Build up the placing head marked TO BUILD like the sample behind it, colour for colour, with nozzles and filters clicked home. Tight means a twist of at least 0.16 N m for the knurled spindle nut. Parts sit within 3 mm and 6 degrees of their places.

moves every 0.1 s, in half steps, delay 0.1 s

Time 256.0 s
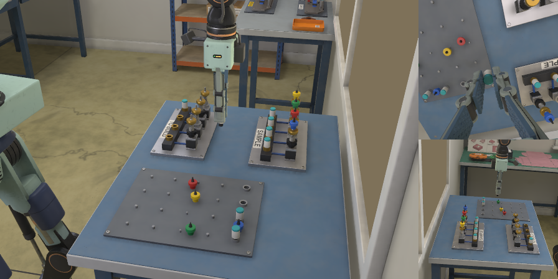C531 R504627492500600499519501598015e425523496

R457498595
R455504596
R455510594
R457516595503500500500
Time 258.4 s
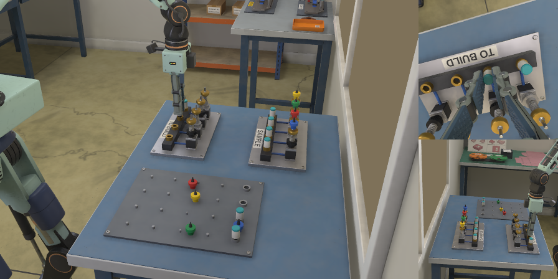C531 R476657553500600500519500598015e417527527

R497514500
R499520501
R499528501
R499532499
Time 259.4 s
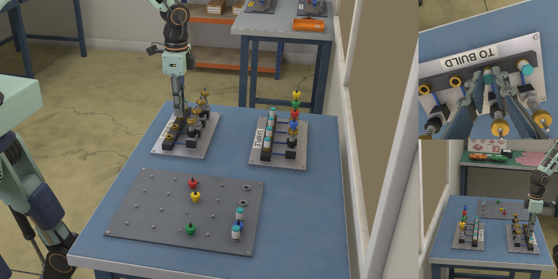C531 R476658553501600500519500598015e418528528

R497500500
R497496500
hold
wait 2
R497496500499500501510
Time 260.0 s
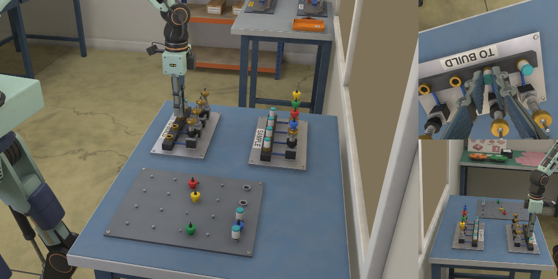C531 R476658553500600500519500598015e418527527

hold
hold
hold
hold
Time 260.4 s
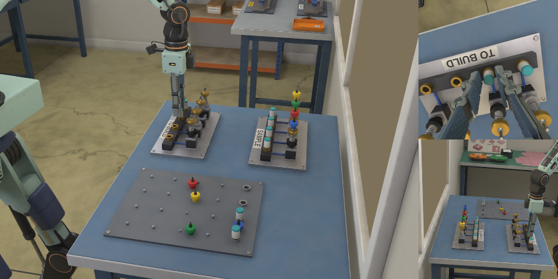C531 R476657553500600500519500598026e417527528

hold
R500478500
R503454497500502500500
R508432480501514499500
R515426456500526500500
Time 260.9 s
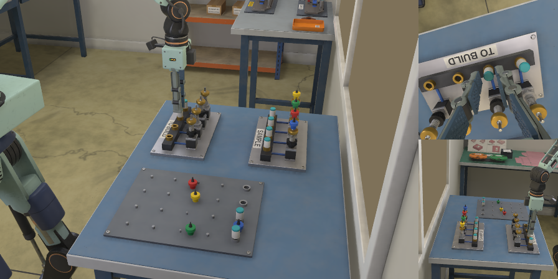C531 R476652553500600500519500598026e416525526

R526438431500530500500
R533458412500530500500
R538478399500532503500
R540488397499532501500
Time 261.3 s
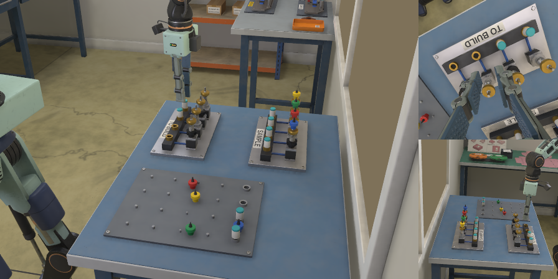C531 R481639539501600500539500592026e412518519

R540498397500530500500
R539502398500530500500
R539506398500530500500
R539510398499530499500
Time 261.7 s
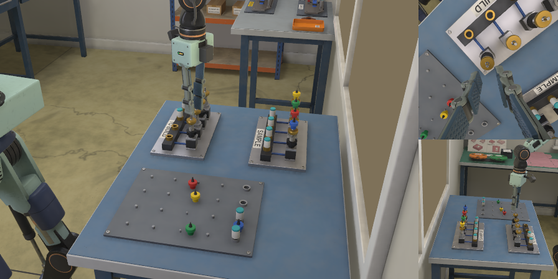C531 R490637517500600500560500580026e417519511

R539514398499530499500
R539516398500532500500
R538518399500532500500
R538520399499530499500
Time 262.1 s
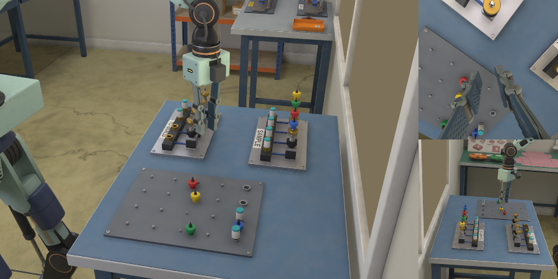C531 R497640497500600500575500566026e424524503

R538524399499530499500
R538526399499530499500
R538528399499532499500
R538530402500532500500
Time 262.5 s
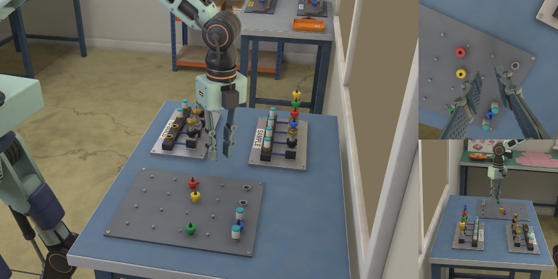C531 R506645472499600500590500544026e433533494

R538534405500530500500
R532538414500530497500
R522534438500530497500
R514528460499528499500
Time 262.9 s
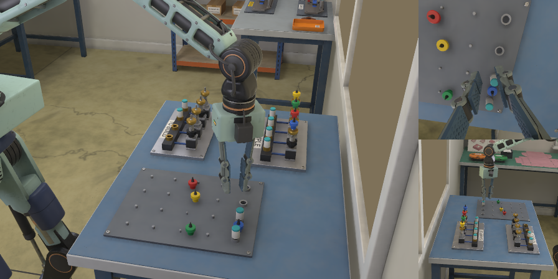C531 R514653451499600500598501521026e441547483

R508518483499518499500
hold
hold
hold
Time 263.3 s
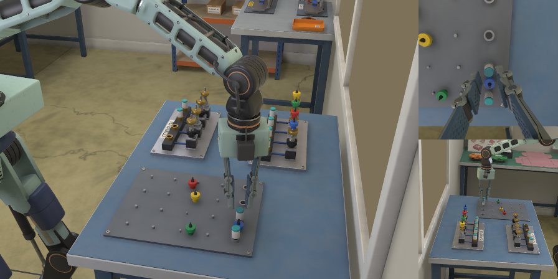C531 R516657446499600500600501507026e443552480

R501506501
R503514500
R501522501
R500524500
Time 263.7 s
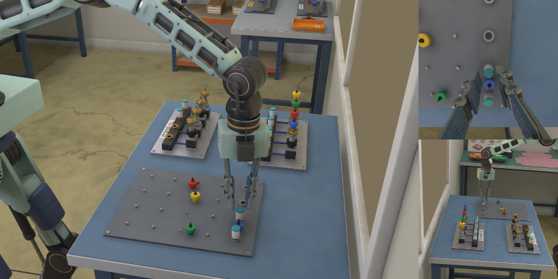C531 R516658446500600500600500508026e444553480

R500522500
R500518500
R500510500
hold
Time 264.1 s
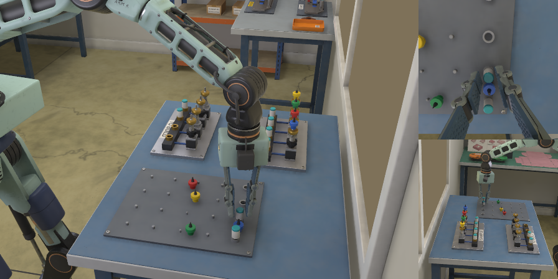C531 R516663446500600500600500508026e445555480

hold
R500500500500500500474
hold
hold
